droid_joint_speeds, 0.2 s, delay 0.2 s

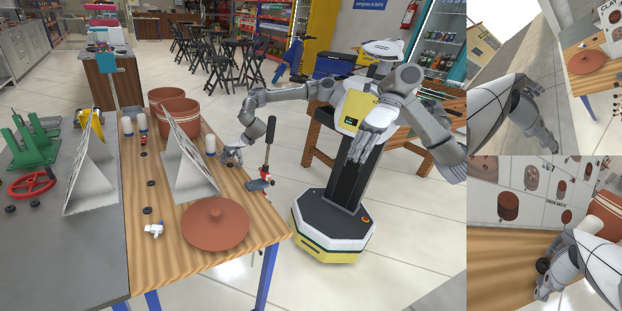R joints 58 61 -52 89 -138 89 -80, 705 -367 804, 15 9 -98, 49 -87 0, 28, tips 15 20 122, 17 82 123, 7 47 81, -11 43 72. L joints 74 41 -30 111 57 -116 62, 657 150 1110, 0 0 -100, -100 0 0, 104, tips 9 10 133, 25 -112 135, 7 -113 135, -11 -113 131. Torso joints 599. Base. Camera 1394 295 1481, -61 -57 -54, -70 71 4

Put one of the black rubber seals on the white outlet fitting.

[0.00, 0.00, 0.00, 0.00, 0.00, 0.00, 0.00, 0.80, 0.005, 0.010, 0.000, 0.005, -0.010, 0.000, 0.000, 0.000, 0.000, 0.000, 0.000, 0.000, 0.00, 0.00, 0.00, 0.00, 0.00, 0.00, 0.00, 0.00, 0.000, 0.000, 0.000, 0.000, 0.000, 0.000, 0.000, 0.000, 0.000, 0.000, 0.000, 0.000, 0.000, 0.000, 0.000, 0.00]
